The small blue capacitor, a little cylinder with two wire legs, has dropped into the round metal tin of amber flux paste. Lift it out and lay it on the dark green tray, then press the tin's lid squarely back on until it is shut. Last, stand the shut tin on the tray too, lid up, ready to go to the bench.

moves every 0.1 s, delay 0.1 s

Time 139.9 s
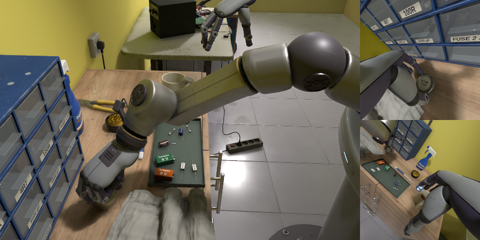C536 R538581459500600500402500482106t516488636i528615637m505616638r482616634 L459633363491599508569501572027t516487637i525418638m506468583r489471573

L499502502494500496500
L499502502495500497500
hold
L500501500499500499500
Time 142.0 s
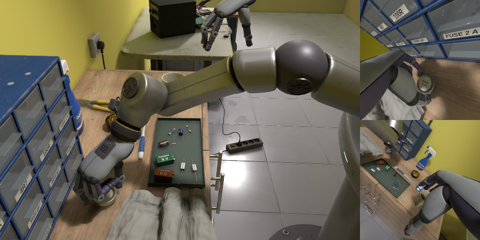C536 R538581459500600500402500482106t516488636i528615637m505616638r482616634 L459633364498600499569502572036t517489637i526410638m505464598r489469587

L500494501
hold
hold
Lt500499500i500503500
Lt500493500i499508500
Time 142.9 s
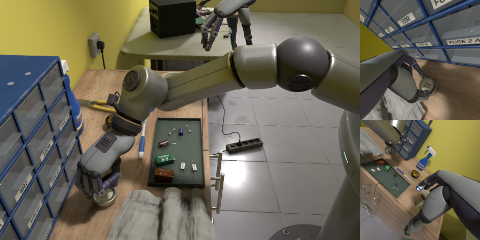C536 R538581459500600500402500482106t516488636i528615637m506616638r482616634 L459630364496600497565505575018t517478637i525423638m506464598r489470588

Lt500499499i500503499
Lt500495498i499507498m500501497r500501496
L500501500t500501500i500501500m500500501r500500501
L500505500t500496500i500503500m500500499r500500499
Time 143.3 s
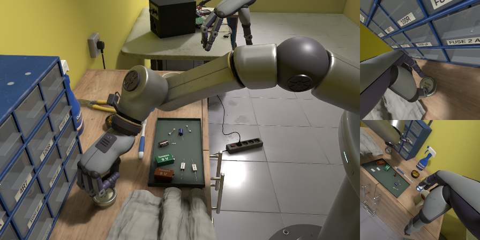C536 R538581459500600500402500482106t516488636i528615637m506616638r482616634 L459630364496600497565505575008t517472636i524430637m506464597r489470586

L500509500t500495499i500503499m500501496r500501496
L501511501t501494499i500505499m500502495
L501513501t500500501i500496501m500499502r500499502
L501517500t500503501i500496501
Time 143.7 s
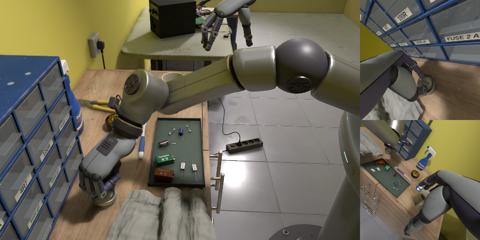C536 R538581459500600500402500482106t516488636i528615637m505616638r482616634 L459632364495600497566505575002t516468635i524434637m505466593r489471583

L502521500500500499500t501502501i501495501r500499505
L503526500t501503502
L503529500m500500501
L502529500t501505503
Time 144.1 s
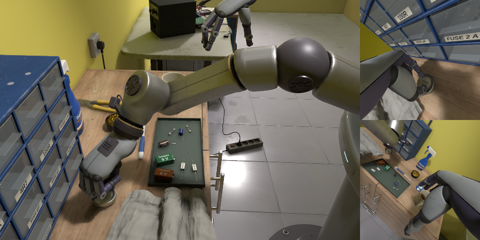C536 R538581459500600500402500482106t516488636i528615637m505616638r482616634 L459632365495600499566505575003t516466635i524428638m506464598r489470588

Lt501508503
L502529499t501509503
Lt502510503
Lt502511504
L502531499t502512504
L502534500t502514504
L503536500
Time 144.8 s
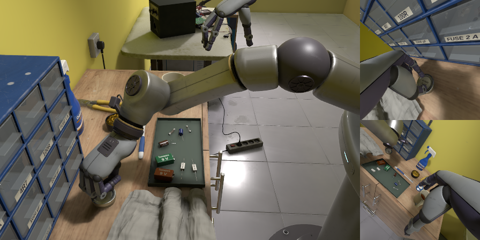C536 R538581459500600500402500482106t516488636i528615637m506616638r482616634 L459632365494600499566504575003t516465636i524428638m506464599r489470588

Lt502515503
Lt502517503
hold
Lt502518504
Lt502519504
Lt502521504i500499500
L503532501t502522503
L502527500t502523503i500499500
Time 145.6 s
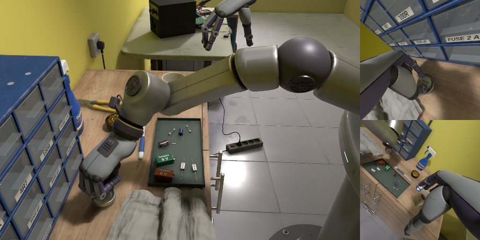C536 R538581459500600500402500482106t516488636i528615637m506616638r482616634 L459632364494600500566504575004t517466636i524428638m506464599r489470588

L501518500t501524503
L500508500t501524503
L500501501t499522502
L501497502
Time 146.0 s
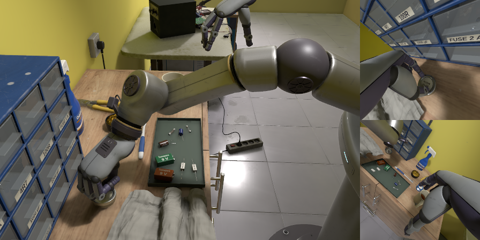C536 R538581459500600500402500482106t516488636i528615637m506616638r482616634 L459632364496600499566503575011t519473638i524428638m506464599r489470588

L500493501t498503500
Lt498486499
Lt499482498
Lt500485498
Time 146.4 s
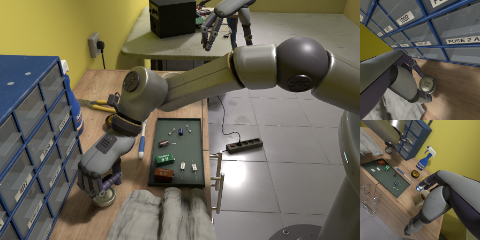C536 R538581459500600500402500482106t516488636i528615637m505616638r482616634 L459630364496600497566504575027t517489639i524427638m505464599r489470588

Lt500494498i500498500
L500500499500501500500t500504499i501493500
L499499499500502499500t500511500i501488500
L499499499501503498500t500516500i502484500
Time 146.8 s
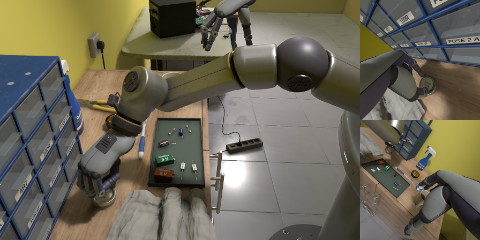C536 R538581459500600500402500482106t516488636i528615637m506616638r482616634 L459630364496600497566505575013t517473637i525425638m506464599r489470588

L500499500501504498500t500513500i501487500
L500501499
L500506500
L500510500
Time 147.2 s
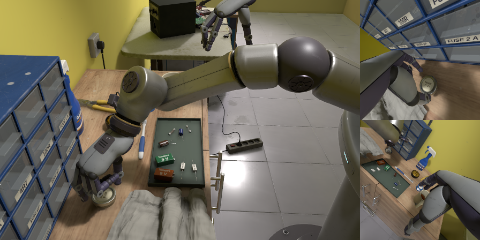C536 R538581459500600500402500482106t516488636i528615637m506616638r482616634 L459630364498600498569503572037t516489637i526408638m505464599r489470588

L500510500
L500510500
L500508500
L500506500
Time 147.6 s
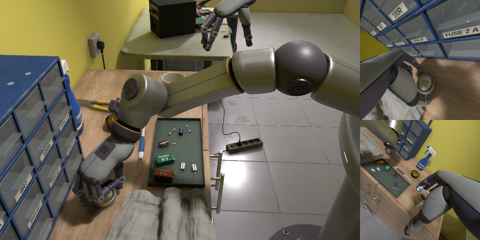C536 R538581459500600500402500482106t516488636i528615637m505616638r482616634 L459634364498600498569503572038t517490637i526408638m505464599r489470588

hold
hold
Lt500499500i500501500
Lt500494500i500505500
hold
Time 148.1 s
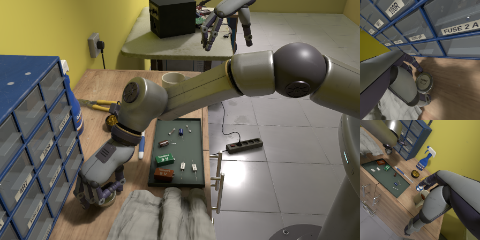C536 R538581459500600500402500482106t516488636i528615637m506616638r482616634 L459636364498600498569503572037t517490637i526408638m505464599r489470588

Lt500495500i500505500
Lt500497500i500505500
Lt500497500i500505500
Lt500499500i500502500
Lt501494500i500506500m500501497r500501497
Lt501489499i499510499m500502495r500502495
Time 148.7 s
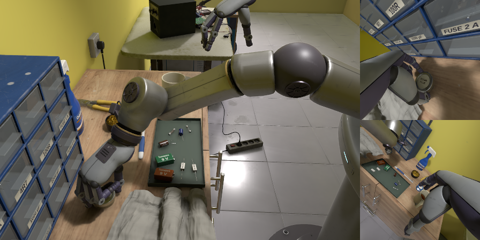C536 R538581459500600500402500482106t516488636i528615637m506616638r482616634 L459636364498600498569503572030t516485637i526414638m506464599r489470588

L500497500i499511499m500502495
L500493500t501487499i499513498m500502495r500501495
L500487501m500502495r500501495
L501481501m500502495r500501495
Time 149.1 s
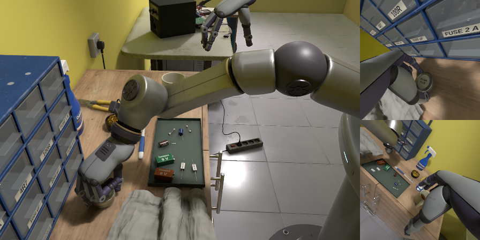C536 R538581459500600500402500482106t516488636i528615637m505616638r482616634 L459634364498600498569503572027t516484637i526415638m505466592r489471582

L502479502t502487498m500502495r500501495
L503484503m500501495r500501495
L503491502m500501495r500501495
L502496500i499513498m500501495r500500495
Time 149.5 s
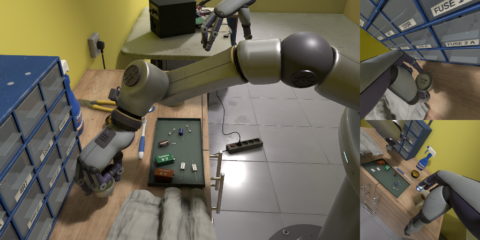C536 R538581459500600500402500482106t516488636i528615637m506616638r482616634 L460626365498600498569503572025t516483637i526415638m506468586r489473576

L500499500m500501495
hold
Lm500499497r500499498
L501500501
L506500505500501500500
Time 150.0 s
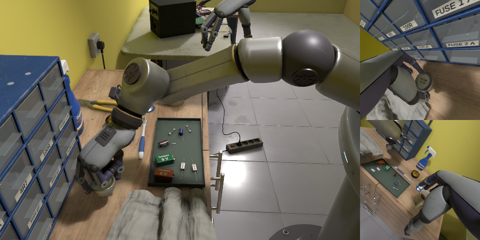C536 R538581459500600500402500482106t516488636i528615637m505616638r482616634 L460626365498600498569503572025t516483637i526415638m505469580r489472572

L512499512500502500500
L519499520501505500500
L526499527501508500500
L533498532500511500500
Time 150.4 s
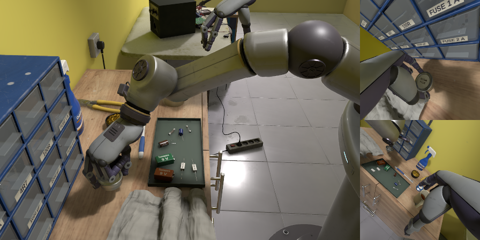C536 R538581459500600500402500482106t516488636i528615637m505616638r482616634 L465626370498600499572502569025t516483637i526415638m505468579r489472571

L535498535500512500500
L537499537500513499500
L536499537501513499500
L536499537501513499500
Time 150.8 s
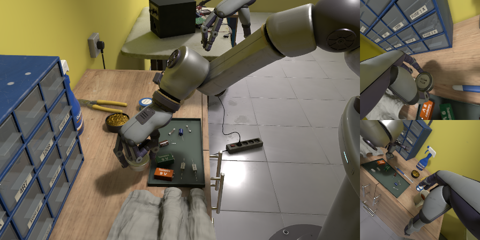C536 R538581459500600500402500482106t516488636i528615637m505616638r482616634 L480625385497600498583503556025t516483637i526415638m505468579r489472571

L535499536501512499500
L535500536500512499500
L533502533500510500500
L525511525500506500500
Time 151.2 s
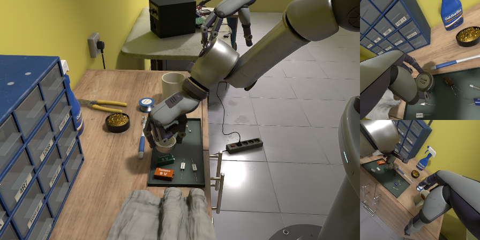C536 R538581459500600500402500482106t516488636i528615637m505616638r482616634 L495625401498600499592503539025t516483637i526415638m506468579r489472571

L516518516501502499500
L509520509
L503518504
L500514500
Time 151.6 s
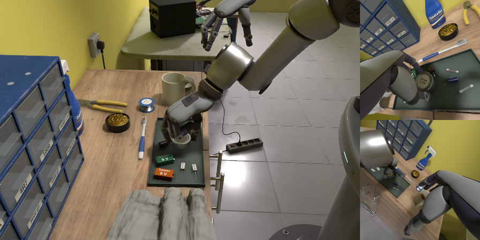C536 R538581459500600500402500482106t516488636i528615637m505616638r482616634 L503631409498600500594502534025t516483637i526415638m506468579r489472571

L500510500
hold
hold
hold
